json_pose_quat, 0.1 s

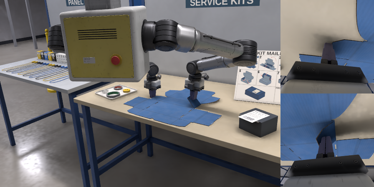R 431 -304 856, 3 6 -100, -42 -91 -7, 0. L 553 -38 812, 1 2 -100, -42 -91 -2, 0. Base. Camera -1055 -441 1416, 90 27 -33, 26 -96 -7
{"right": {"position": [0.431, -0.304, 0.856], "rotation": [0.034, -0.976, 0.213, -0.008], "gripper": 0.000}, "left": {"position": [0.553, -0.038, 0.812], "rotation": [0.011, -0.977, 0.213, 0.000], "gripper": 0.000}, "base": [0.000, 0.000, 0.000]}

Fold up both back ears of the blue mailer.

{"right": {"position": [0.437, -0.288, 0.833], "rotation": [0.050, -0.976, 0.213, -0.009], "gripper": 0.005}, "left": {"rotation": [0.010, -0.977, 0.213, 0.000]}}
